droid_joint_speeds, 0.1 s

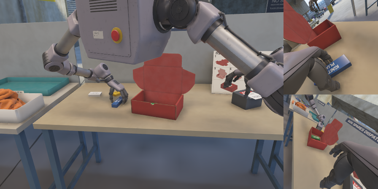R joints -4 53 98 -78 74 104, 385 -302 188, 6 23 -97, 25 94 24, 83, tips 15 -2 125, 25 96 125, 5 96 125, -15 96 122, -38 93 107. L joints -25 51 91 -87 60 92, 277 359 16, -5 -2 -100, -35 94 0, 66, tips 15 -7 125, 24 -87 126, 5 -87 126, -14 -87 122, -37 -88 109. Torso joints 505. Base. Camera -539 -512 520, 72 59 -37, 62 -78 -4

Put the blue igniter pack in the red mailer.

[0.00, 0.00, 0.00, 0.00, 0.00, 0.00, 0.13, 0.000, 0.000, 0.000, 0.000, 0.000, 0.000, 0.000, 0.000, 0.000, 0.000, 0.000, 0.000, 0.000, 0.000, 0.000, 0.00, 0.00, 0.00, 0.00, 0.00, 0.00, 0.35, -0.001, -0.023, 0.000, 0.000, 0.014, 0.000, 0.000, 0.034, 0.000, -0.001, 0.023, 0.000, 0.014, 0.030, -0.003, 0.000, 0.000, 0.000, 0.00]
